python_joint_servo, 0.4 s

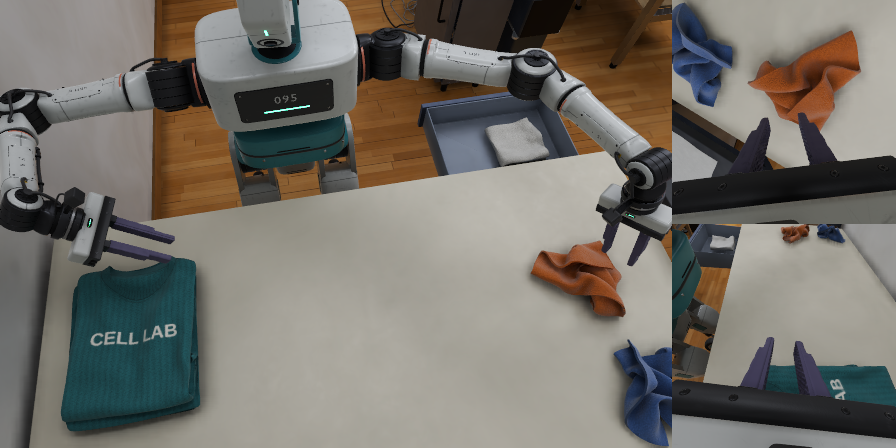R joints 131 92 -119 108 -43 78 -63, 384 -294 993, 14 75 -64, 98 -18 0, 32. L joints 103 65 -100 48 -93 79 -74, 540 664 915, 24 17 -95, -80 -52 -30, 45. Torso joints 278. Base. Camera 843 -6 1871, -45 7 -89, 18 98 -2
right.servo_j([2.281, 1.608, -2.075, 1.882, -0.757, 1.362, -1.108])
right.gripper.move(0.032)
left.servo_j([1.801, 1.126, -1.744, 0.837, -1.619, 1.375, -1.288])
left.gripper.move(0.045)
torso.move(0.278)
base.move(0.000, 0.000, 0.000)

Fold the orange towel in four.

left.servo_j([1.783, 1.083, -1.756, 0.785, -1.632, 1.395, -1.468])
